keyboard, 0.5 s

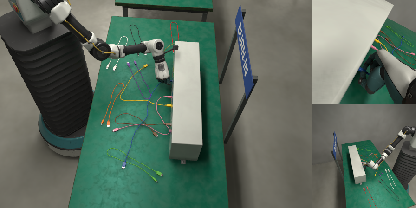R 115 1305 1069, 30 95 0, 6 -2 -100, 0, tips 19 35 107, 19 54 109, 6 45 62, -11 44 55, -23 42 51. Base. Camera 1344, 3 82 57, 100 -3 0

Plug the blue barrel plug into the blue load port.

> a1 w1 thumb -1 -6 9 index -3 7 10
